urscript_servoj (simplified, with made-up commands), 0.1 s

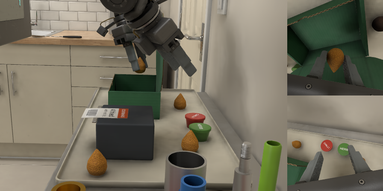R joints 101 50 -100 123 -56 -25 -47, 576 -227 1019, 61 28 -74, 41 -91 -1, 53. L joints 112 10 -114 119 -56 -12 164, 487 37 969, 31 -20 -93, 53 85 0, 34. Torso joints 727. Base. Camera 484 -919 1147, 2 96 -27, 100 -1 3
right: servoj([1.7617, 0.8709, -1.7396, 2.1491, -0.9721, -0.4440, -0.8140])
right: rq_move(132)
left: servoj([1.9507, 0.1775, -1.9961, 2.0809, -0.9838, -0.2020, 2.8672])
left: rq_move(176)
set_torso([0.727])
set_base([0.000, 0.000, 0.0000])

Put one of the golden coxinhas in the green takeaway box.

right: servoj([1.7638, 0.8708, -1.7389, 2.1496, -0.9736, -0.4420, -0.8124])
left: servoj([1.9059, 0.0287, -1.9767, 1.9227, -0.9868, -0.1856, 2.8865])
left: rq_move(178)
set_torso([0.726])
set_base([0.000, 0.000, -0.0002])
